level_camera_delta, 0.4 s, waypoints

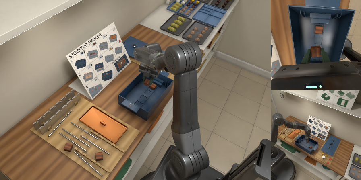R 135 921 878, 0 100 -1, 90 0 -43, 33. Base. Camera 1036, 5 75 66, 100 -7 0

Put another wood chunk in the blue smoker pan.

R516538505500517499468 B500500500
